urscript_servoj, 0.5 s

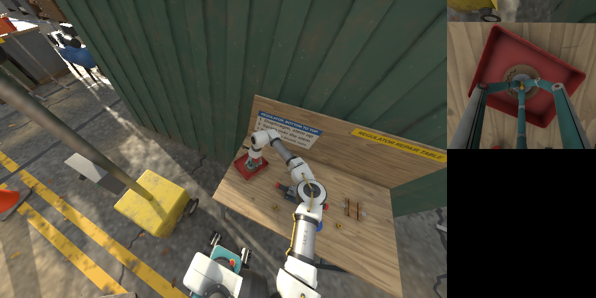R joints 102 4 -107 51 -74 82 -104, 662 68 24, 0 0 -100, 85 -53 0, 8, tips 0 -10 198, 9 6 199, -9 6 199. Torso joints 293. Base. Camera 117 27 947, 52 24 -82, 42 -91 0
servoj([1.7818, 0.0782, -1.8755, 0.8882, -1.2891, 1.4268, -1.8113])
rq_move(243)
set_thumb([0.000, -0.010, 0.198])
set_index([0.009, 0.006, 0.199])
set_middle([-0.009, 0.006, 0.199])
set_torso([0.293])
set_base([0.000, 0.000, 0.0000])

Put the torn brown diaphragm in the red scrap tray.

servoj([1.7986, 0.0810, -1.8680, 0.8902, -1.2817, 1.4439, -1.8040])
rq_move(233)
set_thumb([0.000, -0.014, 0.199])
set_index([0.013, 0.008, 0.199])
set_middle([-0.012, 0.008, 0.199])
set_base([0.000, 0.000, -0.0001])
